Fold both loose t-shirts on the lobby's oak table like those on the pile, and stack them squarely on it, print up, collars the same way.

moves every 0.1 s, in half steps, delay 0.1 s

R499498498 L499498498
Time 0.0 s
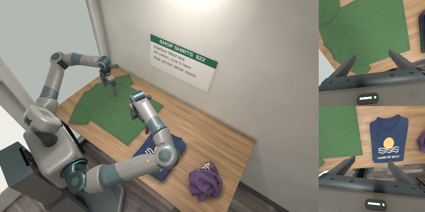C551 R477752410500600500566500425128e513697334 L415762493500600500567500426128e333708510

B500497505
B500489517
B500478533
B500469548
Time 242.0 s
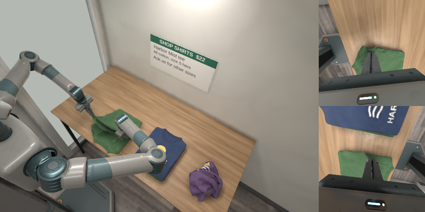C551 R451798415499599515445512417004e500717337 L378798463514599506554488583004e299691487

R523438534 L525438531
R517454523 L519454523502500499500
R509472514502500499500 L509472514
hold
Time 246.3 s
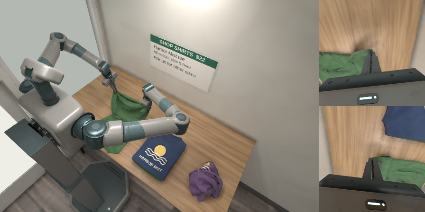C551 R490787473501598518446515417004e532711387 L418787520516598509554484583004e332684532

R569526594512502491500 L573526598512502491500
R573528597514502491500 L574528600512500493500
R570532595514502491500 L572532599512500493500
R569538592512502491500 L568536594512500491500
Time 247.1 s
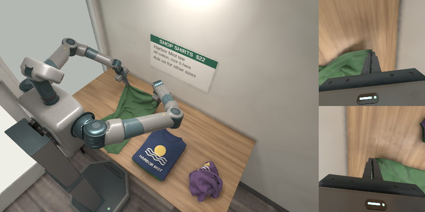C551 R512799502508596528447528420004e526717401 L440800550523596519553472580004e348694531

R558570581510502492500 L560570584510500492500
R554570574510502492500 L554570576510500492500
R546566566510500492500 L547566568
R539562558 L541562557509500495500
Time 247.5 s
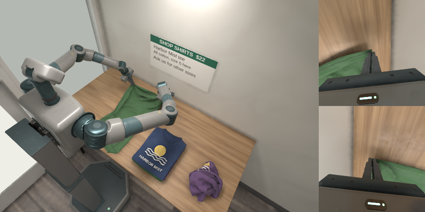C551 R521811515511594532447533422004e518723410 L449811564526594522553467578004e358704529

R534560549509500495500 L536558550507500495500
R531556544 L532554546507500495500
R527552539507502495500 L528550541507500495500
R522542530 L523542532
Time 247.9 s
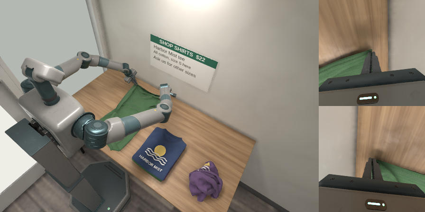C551 R526820523512593535448536423004e510729418 L454820572528593525552464577004e367715524

R515530522 L515532522
R508518510 L507518512504500499500
R501506504501500497500 L503506503
R501500497
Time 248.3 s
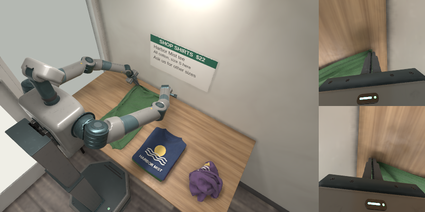C551 R529826528514592537448538424004e503733424 L458826576529592527552462576004e373722519

hold
hold
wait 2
L498498494
hold
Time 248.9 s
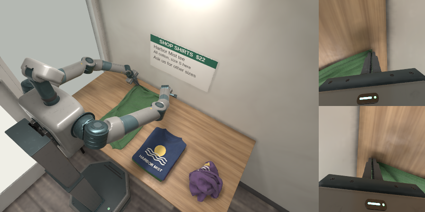C551 R529826528514592537448539424004e503733425 L458826577529592527552461576004e374723519

hold
hold
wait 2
R499498498500500500511 L499496498500500500511
R499496498500500500526 L499496498500500500526
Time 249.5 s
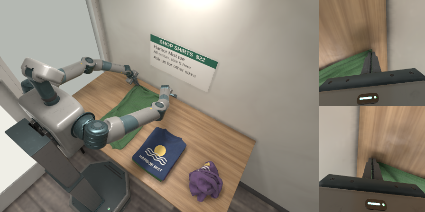C551 R530826528514592537448539424004e503733425 L458826576529592527552461576004e374723519

R500496500 L499494498
R497502497500500500504 L499498496500500500504
R497492499 L499488498
R497484497500500500504 L500478500500500500503
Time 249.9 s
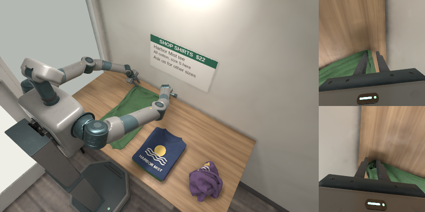C551 R530825528514592537448539424033e502733425 L458825577529592527552461576033e374722519

R499468498 L500462500
R499454498500500500503 L500450500500500500504
R499444498 L497444499
R497444497 L497446497
